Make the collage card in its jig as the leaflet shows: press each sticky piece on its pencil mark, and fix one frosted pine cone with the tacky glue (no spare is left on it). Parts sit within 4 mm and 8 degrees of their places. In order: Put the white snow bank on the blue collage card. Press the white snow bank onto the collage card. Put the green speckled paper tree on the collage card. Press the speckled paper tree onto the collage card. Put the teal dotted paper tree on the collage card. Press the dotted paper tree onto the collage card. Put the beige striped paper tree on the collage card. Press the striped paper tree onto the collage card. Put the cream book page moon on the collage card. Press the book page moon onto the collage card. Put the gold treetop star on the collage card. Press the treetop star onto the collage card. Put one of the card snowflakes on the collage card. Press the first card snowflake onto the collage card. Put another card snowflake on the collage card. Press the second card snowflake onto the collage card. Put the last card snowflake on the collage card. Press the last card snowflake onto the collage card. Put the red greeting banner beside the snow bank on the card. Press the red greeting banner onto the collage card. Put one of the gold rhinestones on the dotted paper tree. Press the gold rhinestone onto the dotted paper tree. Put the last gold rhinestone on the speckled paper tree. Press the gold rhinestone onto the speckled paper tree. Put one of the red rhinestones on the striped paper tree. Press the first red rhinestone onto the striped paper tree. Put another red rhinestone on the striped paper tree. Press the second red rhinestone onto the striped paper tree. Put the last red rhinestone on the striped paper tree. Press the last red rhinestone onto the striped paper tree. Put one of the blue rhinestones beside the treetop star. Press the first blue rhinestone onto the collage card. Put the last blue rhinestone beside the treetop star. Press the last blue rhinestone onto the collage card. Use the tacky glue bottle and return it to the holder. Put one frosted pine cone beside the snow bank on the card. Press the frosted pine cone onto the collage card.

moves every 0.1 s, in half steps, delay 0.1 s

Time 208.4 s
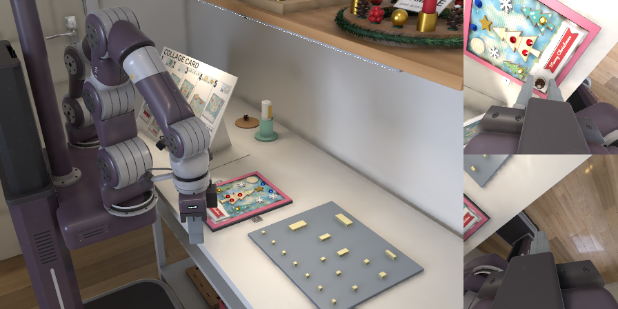C529 R477655435500600500506500400000e441560479 L477674509521598504433517428031e424574540

L498484503494500527500
L498494503494500527500
L498500503497500519500
hold
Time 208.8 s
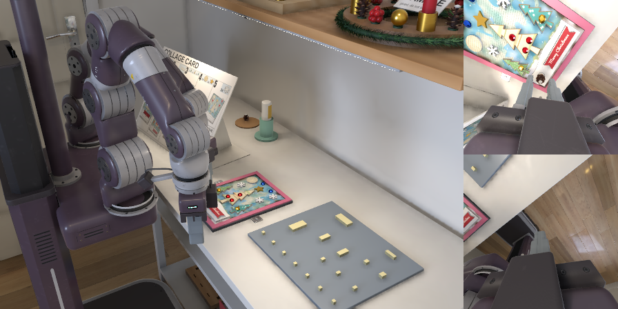C529 R477655435500600500506500400000e441560479 L477671509503600501431503428031e428574542

hold
hold
L500500500500500500469
L500500500
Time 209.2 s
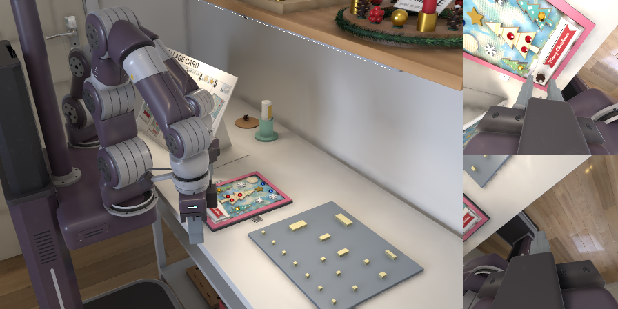C529 R477655435500600500506500400000e441560479 L477671509500600500431500428031e429575542

hold
hold
L497500501
L499504502
L499506502
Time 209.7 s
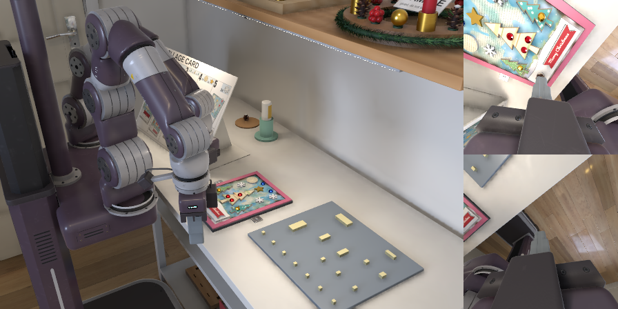C529 R477655435500600500506500400000e441560479 L477671509500600500431500428000e429575541

L499508502
L499506502
hold
hold
